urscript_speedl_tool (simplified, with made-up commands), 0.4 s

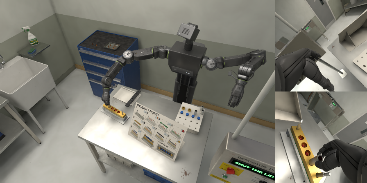R -319 1175 1003, -2 100 0, -13 0 -99, 15, tips 12 26 104, 20 54 105, 5 53 105, -9 36 47, -18 35 43. L 556 894 754, 0 100 0, 50 0 87, 81, tips 13 10 103, 18 -89 104, 3 -90 105, -11 -90 102, -24 -88 86. Base. Camera 2197, -4 72 69, 100 5 0

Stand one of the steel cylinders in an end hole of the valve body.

right: speedl(in_tool([0.000, 0.001, 0.017, 0.00, -0.01, 0.00]), a=5)
right: rq_move(254)
right: set_thumb([0.000, 0.000, 0.000])
right: set_index([0.000, 0.000, 0.000])
right: set_middle([0.000, 0.000, 0.000])
right: set_ring([0.000, 0.000, 0.000])
right: set_little([0.000, 0.000, 0.000])
left: speedl(in_tool([0.000, 0.000, 0.000, 0.00, 0.00, 0.00]), a=5)
left: rq_move(0)
left: set_thumb([0.000, 0.000, 0.000])
left: set_index([0.000, 0.000, 0.000])
left: set_middle([0.000, 0.000, 0.000])
left: set_ring([0.000, 0.000, 0.000])
left: set_little([0.000, 0.000, 0.000])
set_base([0.000, 0.000, 0.000])
